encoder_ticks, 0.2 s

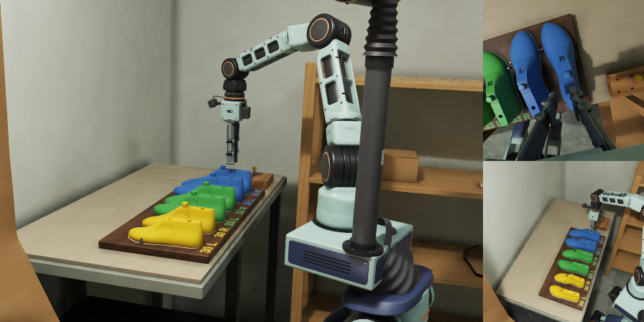R joints 49 24 39 95 -16 67 -26, 490 -157 149, 1 1 -100, 34 -94 0, 27. Torso joints 243. Base. Camera -472 1195 507, 55 -81 -22, -82 -57 3
2608,2317,2492,3132,1871,2805,1751,27,243,0,0,2048

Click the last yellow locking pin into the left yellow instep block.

2624,2379,2459,3054,1844,2820,1695,27,243,0,0,2048
